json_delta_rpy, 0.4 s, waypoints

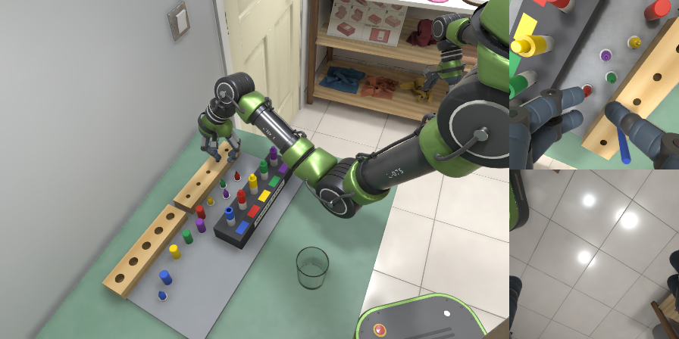R 661 -186 82, 0 0 -100, 100 0 0, 126, tips 0 -75 146, 12 74 147, -12 74 147. L 523 569 165, -3 -5 -100, 27 96 -6, 18, tips 0 18 146, 12 -17 147, -12 -17 147. Base. Camera -204 572 935, 64 -8 -76, -20 -98 -8

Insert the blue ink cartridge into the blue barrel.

{"right": {"position": {"x": 0.2, "y": 0.0, "z": -0.2}}, "left": {"position": {"x": 104.4, "y": 21.5, "z": -10.1}, "rotation": {"roll": 1.3, "pitch": -1.6, "yaw": 2.0}, "thumb": {"thumb_x": 0.0, "thumb_y": -0.1, "thumb_z": 0.0}, "index": {"index_x": 0.0, "index_y": -0.2, "index_z": -0.1}, "middle": {"middle_x": 0.0, "middle_y": -0.3, "middle_z": 0.3}}, "base": {"forward": 0.0, "left": -0.1, "turn_left": 0.0}}
